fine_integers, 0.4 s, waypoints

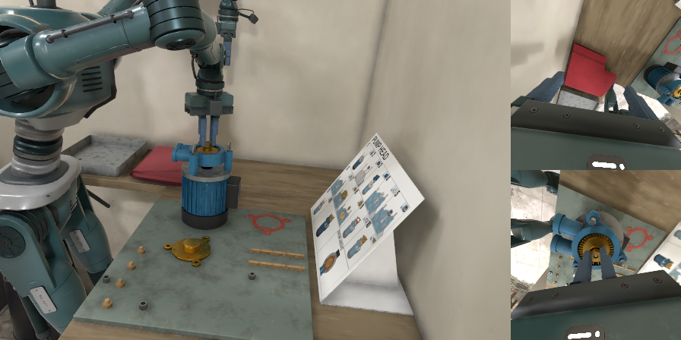R 390 -15 237, 0 0 -100, 92 40 0, 16. L 440 373 396, 0 0 -100, 0 -100 0, 110. Base. Camera 394 -969 553, 12 92 -38, 99 -10 8
39000,-1479,23742,-17237,-26221,42,1612,43986,37334,39616,31413,7,7,11000,0,0,0

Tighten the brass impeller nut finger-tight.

39129,-1610,23750,-17418,-26196,182,3112,44010,37295,39615,31417,6,2,11000,8,-4,0
